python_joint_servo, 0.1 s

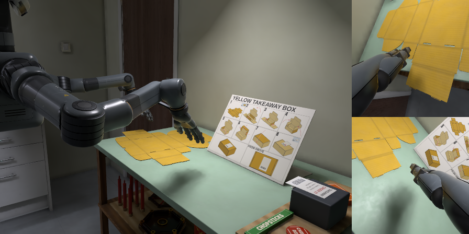R joints 14 74 -13 115 69 -74 17, 528 -360 928, -22 -7 -97, 94 26 -23, 28, tips 58 103 74, 33 143 97, 6 153 101, -22 144 97. L joints 53 43 -37 67 70 -80 -23, 679 277 888, -21 21 -95, -66 69 30, 28, tips 58 -103 74, 33 -143 96, 6 -153 101, -22 -144 96. Torso joints 631. Base. Camera -49 -1102 1261, 58 78 -23, 80 -60 2
right.servo_j([0.243, 1.287, -0.231, 2.011, 1.204, -1.298, 0.299])
right.gripper.move(0.028)
right.move_thumb(0.058, 0.103, 0.074)
right.move_index(0.033, 0.143, 0.097)
right.move_middle(0.006, 0.153, 0.101)
right.move_ring(-0.022, 0.144, 0.097)
left.servo_j([0.932, 0.755, -0.640, 1.169, 1.216, -1.394, -0.410])
left.gripper.move(0.028)
left.move_thumb(0.058, -0.103, 0.074)
left.move_index(0.033, -0.143, 0.096)
left.move_middle(0.006, -0.153, 0.101)
left.move_ring(-0.022, -0.144, 0.096)
torso.move(0.631)
base.move(0.000, 0.000, 0.000)

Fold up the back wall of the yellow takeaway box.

right.servo_j([0.457, 1.148, -0.434, 1.890, 1.145, -1.337, 0.238])
right.move_thumb(0.057, 0.103, 0.074)
right.move_middle(0.006, 0.153, 0.102)
left.servo_j([0.930, 0.757, -0.638, 1.171, 1.217, -1.394, -0.410])
left.gripper.move(0.029)
left.move_index(0.033, -0.142, 0.097)
left.move_ring(-0.022, -0.144, 0.097)
